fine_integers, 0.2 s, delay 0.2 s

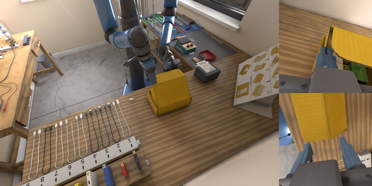R 476 -111 215, 17 17 -97, 98 -4 17, 60. L 478 85 124, 95 1 -32, 3 -100 6, 2. Base. Camera 898 -320 688, -59 19 -78, 38 92 -6
47619,-11145,21486,-22319,-21726,-3861,5978,47827,8468,12429,25265,985,18132,197,0,0,0

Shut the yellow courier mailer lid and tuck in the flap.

47803,-3383,19443,-22146,-21534,-3177,5978,47824,8481,12527,25177,1011,18274,0,-7,3,0
